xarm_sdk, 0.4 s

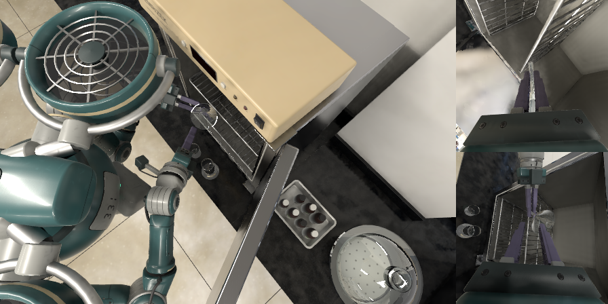R 272 208 481, 5 86 -51, 43 44 79, 30. L 288 333 400, 94 -14 -32, 31 77 56, 8. Camera 417 -25 1112, -5 29 -95, 99 10 -2
right.set_servo_cartesian([271.7, 207.7, 480.7, 122.8, -20.6, 164.0])
right.set_gripper_position(317)
left.set_servo_cartesian([288.0, 333.3, 400.1, 120.1, 49.7, 105.2])
left.set_gripper_position(82)

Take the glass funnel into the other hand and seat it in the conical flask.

right.set_servo_cartesian([269.6, 213.5, 480.1, 121.5, -19.9, 165.4])
left.set_servo_cartesian([276.0, 332.8, 396.8, 121.7, 54.2, 106.9])
left.set_gripper_position(0)
